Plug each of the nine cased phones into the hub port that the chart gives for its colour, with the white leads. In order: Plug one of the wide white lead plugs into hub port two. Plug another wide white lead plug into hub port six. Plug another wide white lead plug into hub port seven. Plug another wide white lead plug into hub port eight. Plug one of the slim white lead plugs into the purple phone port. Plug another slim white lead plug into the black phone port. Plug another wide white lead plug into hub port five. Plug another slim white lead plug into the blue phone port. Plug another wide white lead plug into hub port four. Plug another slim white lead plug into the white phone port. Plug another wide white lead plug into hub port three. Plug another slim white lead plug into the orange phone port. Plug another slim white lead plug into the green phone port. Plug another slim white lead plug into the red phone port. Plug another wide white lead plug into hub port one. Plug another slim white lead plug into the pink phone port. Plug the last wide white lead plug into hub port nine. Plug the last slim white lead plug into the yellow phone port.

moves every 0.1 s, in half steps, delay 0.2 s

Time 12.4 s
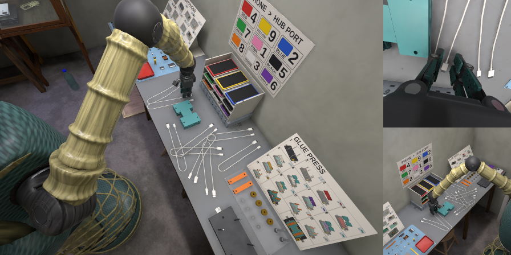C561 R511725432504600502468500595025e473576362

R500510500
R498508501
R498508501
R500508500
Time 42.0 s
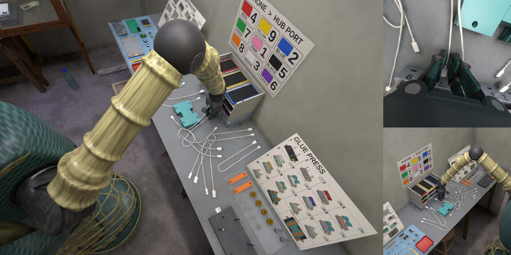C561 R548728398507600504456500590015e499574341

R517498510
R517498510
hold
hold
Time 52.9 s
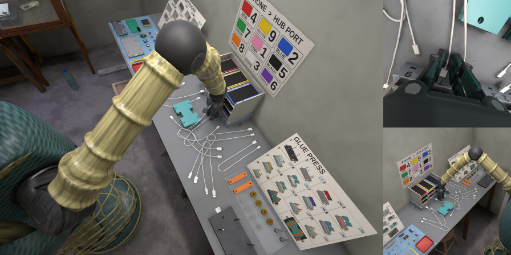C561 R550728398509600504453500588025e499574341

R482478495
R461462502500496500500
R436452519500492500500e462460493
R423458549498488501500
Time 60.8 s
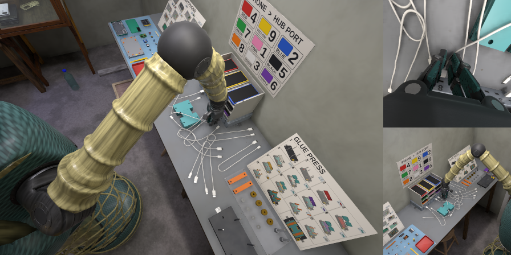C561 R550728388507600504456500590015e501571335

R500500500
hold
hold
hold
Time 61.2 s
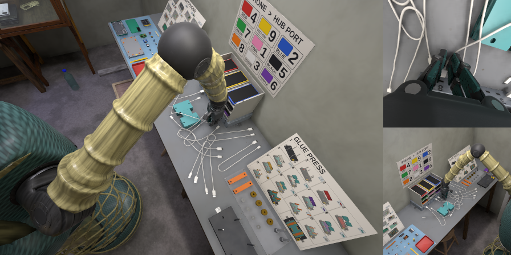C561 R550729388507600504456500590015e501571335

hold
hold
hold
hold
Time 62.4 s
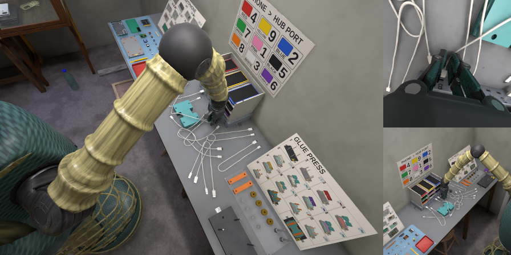C561 R551728389507600504456500590015e502572335

R508498503
R508498503
R511498504
R511498506
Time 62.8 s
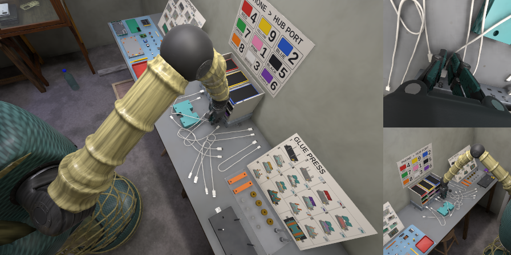C561 R552728389507600504456500590015e503573335

R514498507
R515498509
R515500509
R509500505
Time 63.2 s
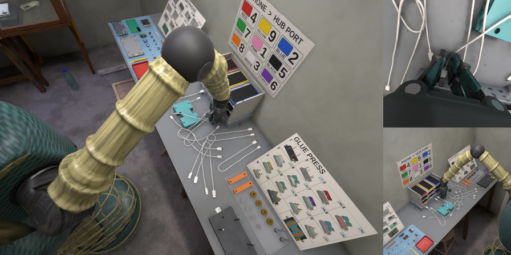C561 R553728390506600503456500590015e503573335

hold
hold
hold
hold
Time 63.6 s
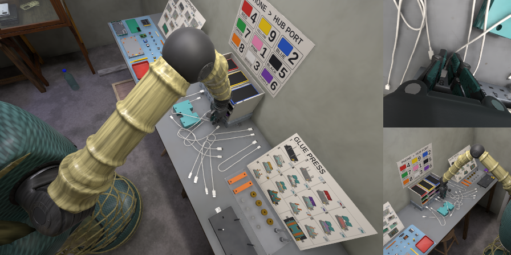C561 R554728390506600503456500590015e504574335

hold
hold
hold
hold
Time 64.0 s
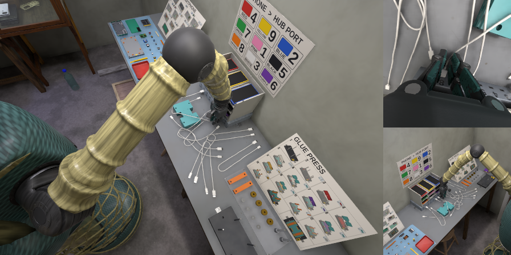C561 R554728390506600503456500590015e504574335

R503500503
R498500501
R497500499
hold
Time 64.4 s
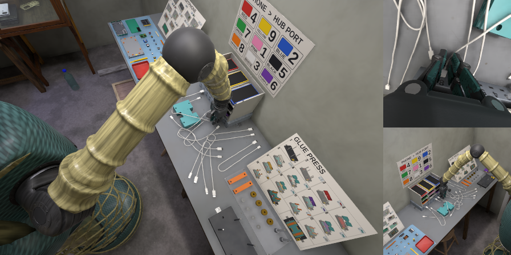C561 R554728390506600503456500590015e504574335

hold
hold
hold
hold
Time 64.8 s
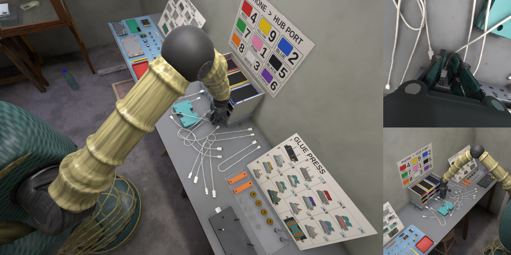C561 R554728390507600504456500590015e503573335

hold
hold
hold
hold
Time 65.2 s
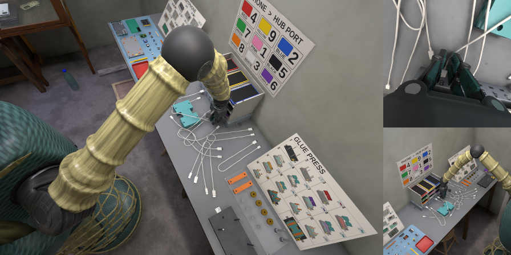C561 R554728390507600504456500590015e503573335

hold
R497498499498500501510
hold
hold
hold
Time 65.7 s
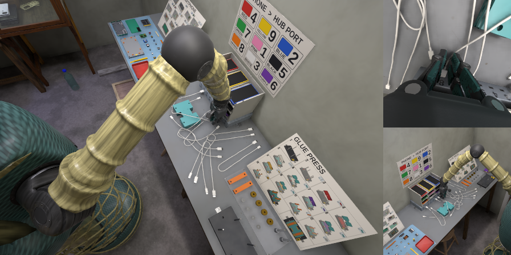C561 R554728390507600504456500590015e503573335

R496496500
R487484495
R478468484
R472456471500496500500
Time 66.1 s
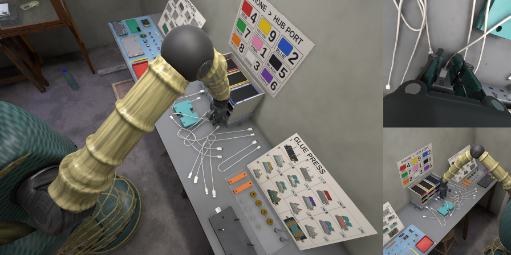C561 R553728390507600503456500590025e502573336

R477462462499490503497
R496484460498488505500e520484452
R513510464498486505500
R521530464497486503500
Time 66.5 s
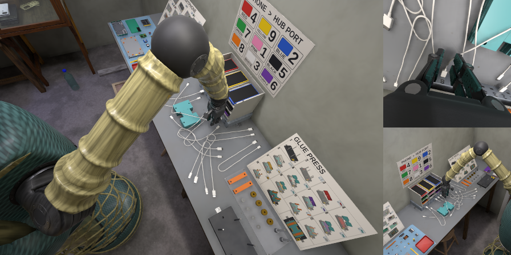C561 R548720384507600503453500588023e499565330

R518536470497488503500
R507530486
R501520497
R500510500
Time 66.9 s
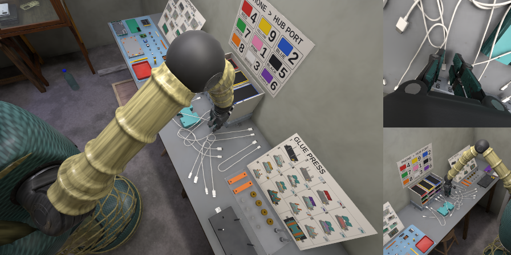C561 R552725377503600502444500583022e507568323

R500504500
R500500500500498500500
hold
hold
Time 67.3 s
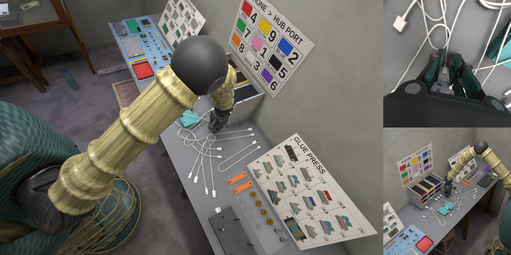C561 R552728377503600502444500583022e508570324

hold
hold
R496498502
hold
hold
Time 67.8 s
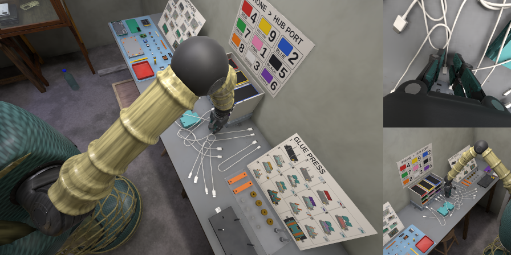C561 R552728377503600502443500582022e509570324

hold
R507502506
R513504514500498500500
R514504516500496500500
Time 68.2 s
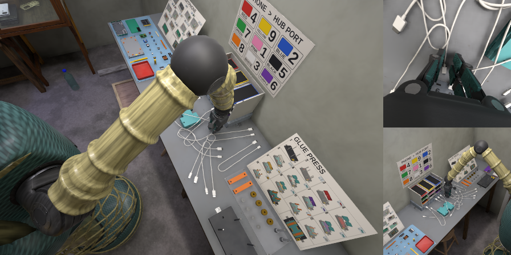C561 R552728377503600502443500582022e508570324

R512502512
hold
R501500502
R500500500
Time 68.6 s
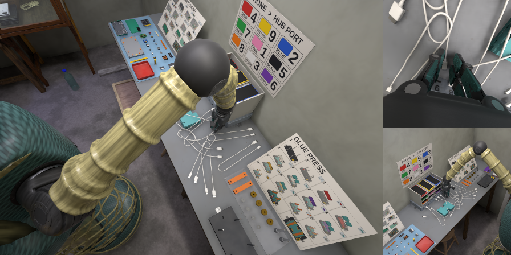C561 R555729380503600502442500581022e510572325

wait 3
R500500500
R500504500
R500508500
R498510501
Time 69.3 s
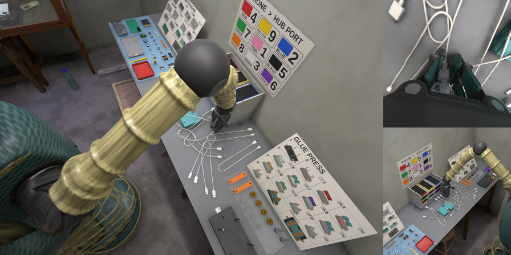C561 R555729380503600502442500581022e510573325

R498508501
R498508501
R497506499
R494502496
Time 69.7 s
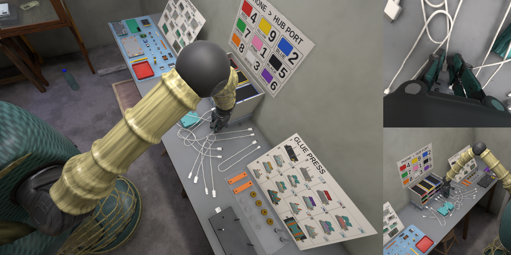C561 R555731380503600502442500581022e511574326

R490498493
R490498493
R490500493
R490500493
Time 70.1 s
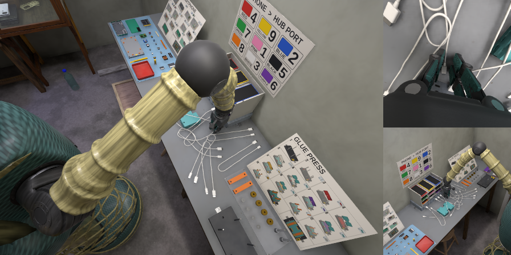C561 R554732379503600502442500581022e511574326

R491500495
hold
hold
hold
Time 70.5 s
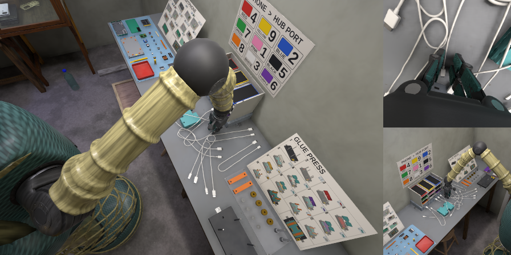C561 R552732378503600502441500581022e510573326

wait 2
R499502498500506500500
R501504497500512500500
R500504500
hold
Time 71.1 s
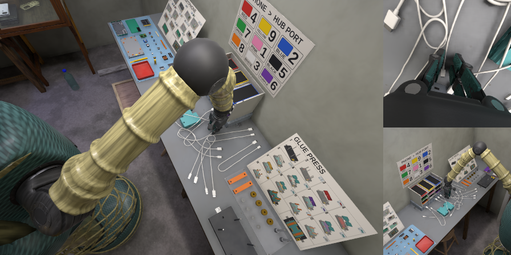C561 R552732378503600502443500582022e510573326

hold
R498504501500500500478
hold
hold
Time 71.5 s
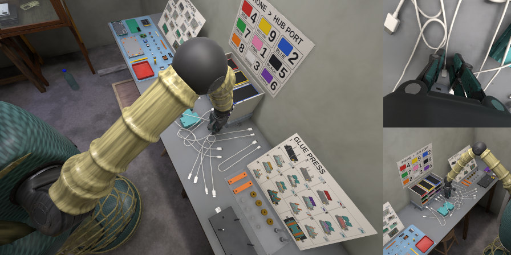C561 R552732377503600502446500584022e509573327

hold
hold
hold
R500484500
R498462501500502500500
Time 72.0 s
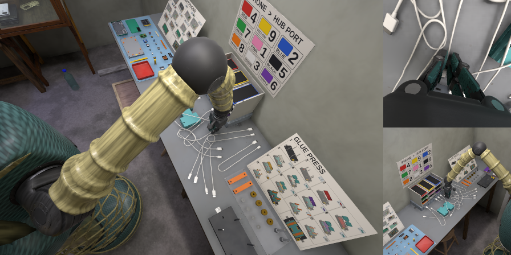C561 R552732377503600502446500584011e509573327

R493436510501504497500
R487424519501506497500
R482436528501508497500
R480458533503510497500
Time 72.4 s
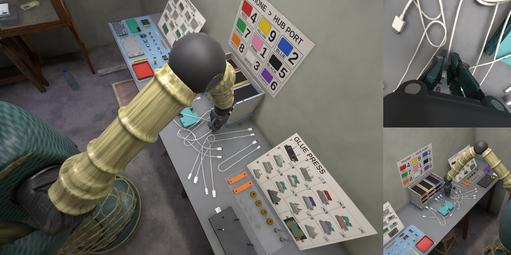C561 R552725378503600502447500585011e506568325

R485472541502510495500
R494476546502510495500
R505486537501508497500
R513498520e509510505
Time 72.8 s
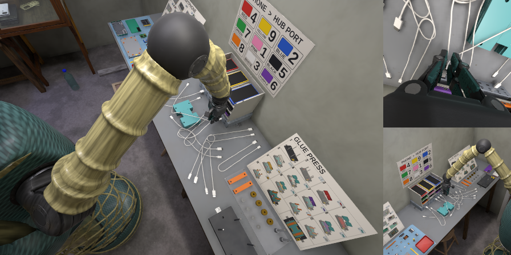C561 R548714385507600503453500588011e497561327

R515504509
hold
hold
hold
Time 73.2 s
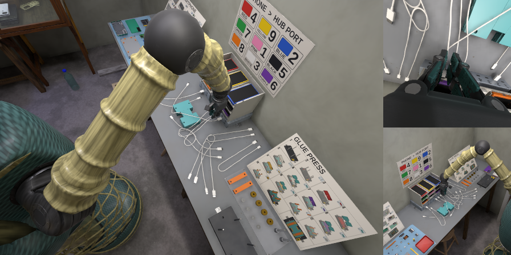C561 R550713390508600503456500590011e496563330

hold
hold
R502500499
hold
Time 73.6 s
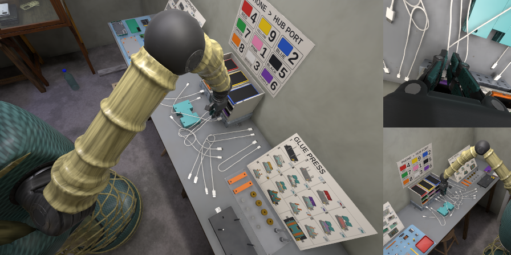C561 R550713391508600504456500590011e496563330

hold
R500500500
hold
hold
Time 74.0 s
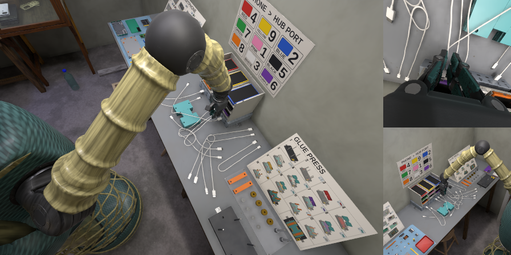C561 R550713390508600504456500590011e496563330

R502498504
R504498505
R504500505
R503500503
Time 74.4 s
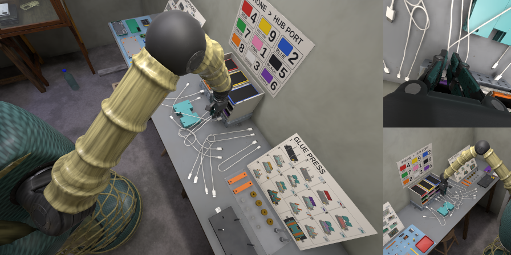C561 R551713391508600504456500590011e496563330

R503500501
R503498501
R505498502
R506500504
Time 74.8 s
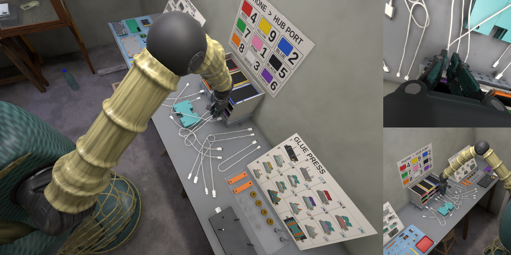C561 R552713391508600504456500590011e497564330

R506500504
R509498505
R511498506
R511498506
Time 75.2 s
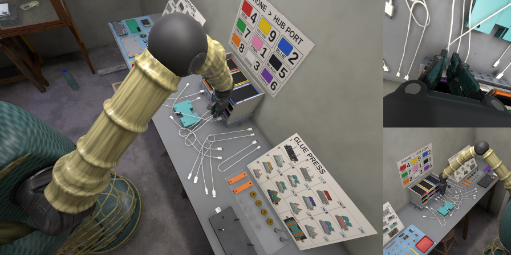C561 R553713392507600503456500590011e498564330

R511498506
R511498506
hold
hold
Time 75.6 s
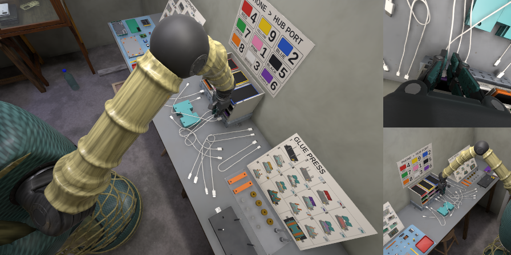C561 R554713392507600503456500590011e499565330

R503500501
R497500499
R497500497
hold
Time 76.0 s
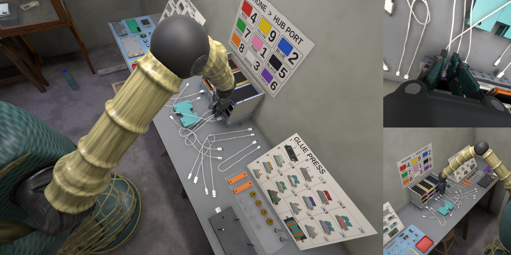C561 R554713392507600503456500590011e499565330

hold
R497500499
R497500499500500500510
hold
hold
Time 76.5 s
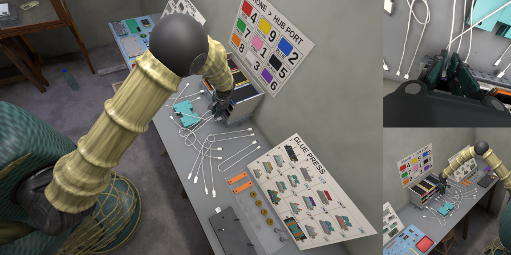C561 R554713392508600504456500590011e498564330

hold
R494490496
R480476489
R471460465499508503500
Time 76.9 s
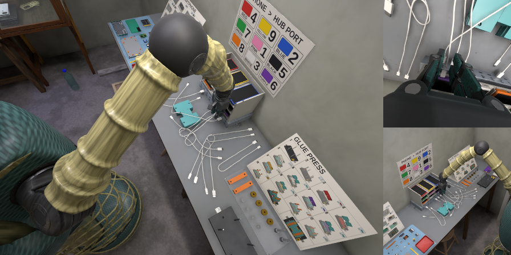C561 R554713392508600504456500590021e498564330

R466450428498518505500
R476460397497526508500
R495482375496534511500
R509506367496540515500
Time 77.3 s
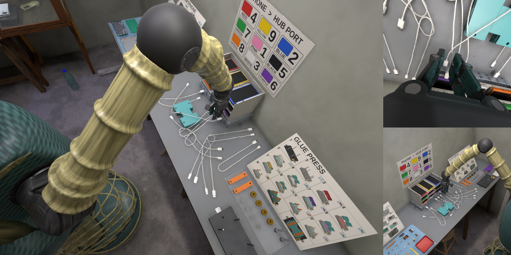C561 R548706384506600503462500592021e493557324

R515526369498542514500
R513544374497540512500
R510562384499536512500e557526451
R509574411498528510500e565538463
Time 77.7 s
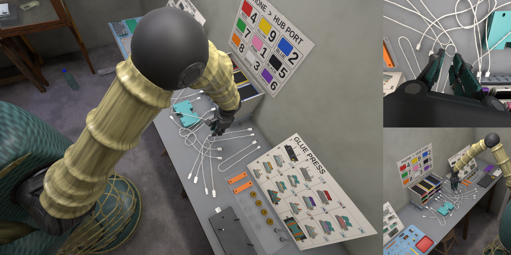C561 R549706357498600501488499599021e496552310

R507580440499518507500e558546488
R502570471499510503500e544542505
R498546490e528530509
R497522499e513516510
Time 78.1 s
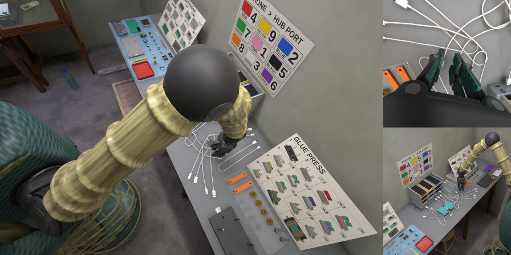C561 R551721337491600501510500600021e508559302

R499508498e505506507
R500502500e501502502
Re498500501
hold
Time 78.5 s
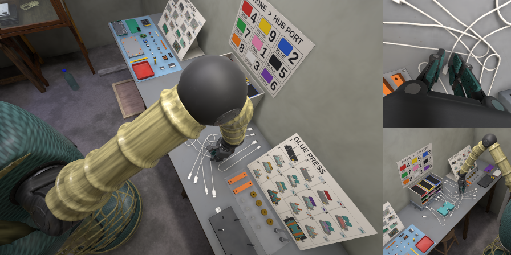C561 R551728335491600501511500599021e513563303

hold
hold
hold
hold
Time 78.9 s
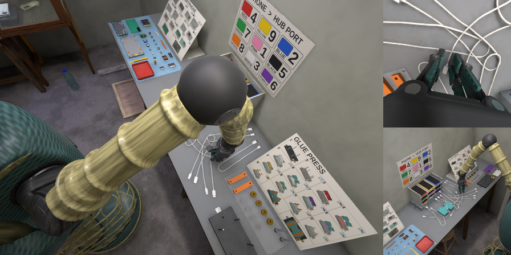C561 R551728335491600501511500599021e512563303

R498500501
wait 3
R499500503
R496502506
R496506506
R497508503
R499508503
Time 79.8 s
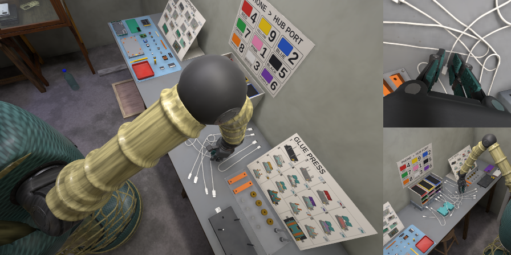C561 R551728336491600501511500599021e512563304

R500510500
R500508500
hold
hold
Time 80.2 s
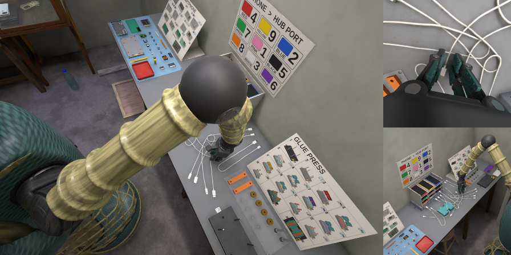C561 R551730337491600501511500599021e513565305

hold
R498498501500500500490
hold
hold
hold
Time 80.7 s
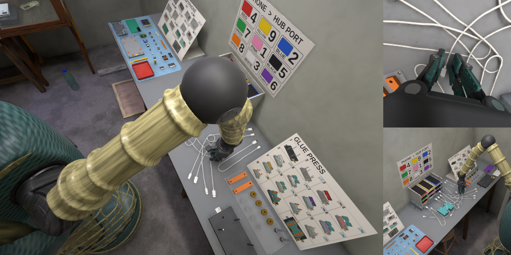C561 R551731337491600501511500599021e514565305

R500504500
R500508500
R500510500
R500514500
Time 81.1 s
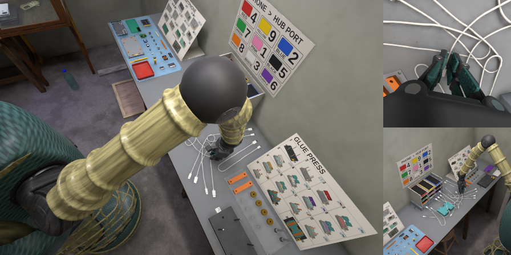C561 R551730337491600501511500599011e513565305

R500516500
hold
R500514500501500502494
R500514500502500504494
